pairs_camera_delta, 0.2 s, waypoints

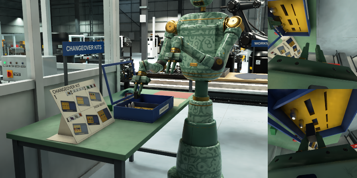R 21 28 1877, -25 93 -28, 85 7 -52, 26. L 229 -112 1753, -28 94 -19, 76 10 -64, 23. Base. Camera 504, -1 -98 -17

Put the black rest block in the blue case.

R: position x=-5 y=+20 z=-27 rotation rx=+0.0 ry=-4.0 rz=-0.2 grip=-10 | L: position x=+0 y=+0 z=+0 | base forward=+0 left=+0 turn_left=+0.0
